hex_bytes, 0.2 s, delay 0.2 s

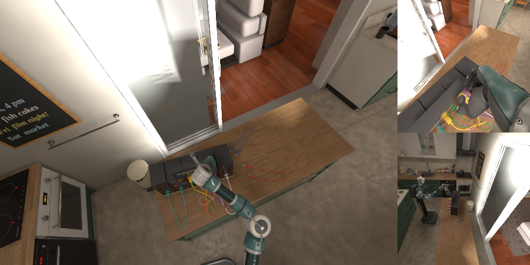R -117 941 384, -48 83 29, 77 24 59, 14, tips 17 27 107, 17 68 108, 6 44 75, -10 40 66, -21 39 60. Base. Camera 2213, -12 84 53, 99 14 0

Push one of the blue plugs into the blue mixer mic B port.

800800800800800800D9C80080080080080080080080080080080080080080080084F571881
